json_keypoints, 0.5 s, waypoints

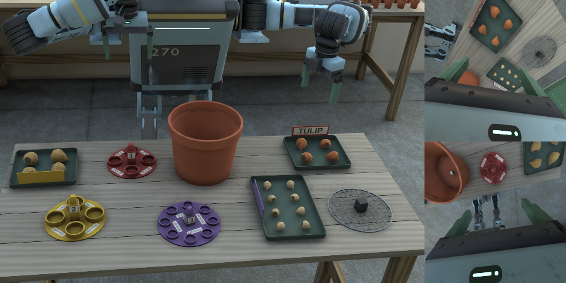R 325 -169 1108, 0 0 -100, 0 -100 0, 109. L 420 385 1030, 1 -1 -100, 90 43 0, 110. Base. Camera 1711 -147 1780, -81 14 -58, 13 99 5
{"right": {"points": [324.5, -169.8, 1228.4, 324.7, -105.0, 1108.6, 324.6, -234.0, 1108.3]}, "left": {"points": [419.4, 386.2, 1150.0, 478.9, 413.1, 1030.2, 361.5, 357.2, 1029.9]}, "base": [0.0, 0.0, 0.000]}

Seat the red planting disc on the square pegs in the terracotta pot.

{"right": {"points": [394.9, -173.9, 1070.5, 384.8, -141.4, 950.8, 384.3, -207.5, 951.1]}, "left": {"points": [418.9, 388.8, 1010.8, 448.9, 398.9, 890.7, 390.9, 371.1, 891.0]}, "base": [-0.1, 0.0, 0.000]}
